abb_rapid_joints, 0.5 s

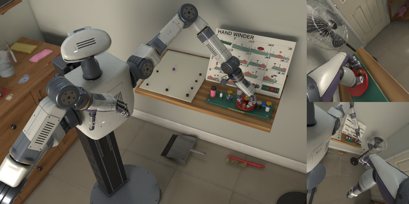R joints -67 130 126 118 -49 89 -172, 299 -118 458, -1 0 -100, 18 98 0, 96, tips 15 -12 123, 21 106 124, 4 106 125, -13 107 122, -28 104 102. L joints 12 110 -52 101 101 -13 6, 411 595 57, 0 0 -100, -99 -13 0, 24, tips 15 -27 124, 24 -66 126, 6 -67 125, -10 -40 66, -22 -39 59. Torso joints 695. Base. Camera 935 -439 1186, -55 46 -70, 70 71 -9
T_ROB_R: MoveAbsJ [-66.6,129.7,126.1,118.1,-48.5,88.6,-172.2], vmax, fine, tool0;
T_ROB_R: g_MoveTo 96.0;
T_ROB_R: Set_thumb [15.0,-12.0,123.1];
T_ROB_R: Set_index [21.1,105.6,124.2];
T_ROB_R: Set_middle [4.0,106.3,125.3];
T_ROB_R: Set_ring [-12.5,106.7,121.6];
T_ROB_R: Set_little [-28.1,104.4,102.2];
T_ROB_L: MoveAbsJ [12.0,109.8,-51.8,101.1,100.7,-12.7,6.4], vmax, fine, tool0;
T_ROB_L: g_MoveTo 24.3;
T_ROB_L: Set_thumb [15.0,-27.1,124.3];
T_ROB_L: Set_index [23.8,-66.1,125.5];
T_ROB_L: Set_middle [5.8,-66.7,125.3];
T_ROB_L: Set_ring [-9.8,-40.4,65.9];
T_ROB_L: Set_little [-21.6,-38.7,59.2];
Set_torso [694.5];
Set_base [0.0,0.0,0.0];

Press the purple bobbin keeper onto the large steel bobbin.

T_ROB_R: MoveAbsJ [-66.6,129.8,126.1,118.1,-48.6,88.6,-172.2], vmax, fine, tool0;
T_ROB_L: MoveAbsJ [29.6,111.3,-58.3,97.8,119.5,-30.4,-18.3], vmax, fine, tool0;
T_ROB_L: Set_thumb [14.8,-27.3,124.3];
T_ROB_L: Set_index [24.2,-66.3,125.5];
T_ROB_L: Set_middle [5.8,-66.9,125.5];
T_ROB_L: Set_ring [-9.8,-40.4,66.0];
T_ROB_L: Set_little [-21.1,-38.4,58.6];
Set_base [0.0,-0.2,0.0];
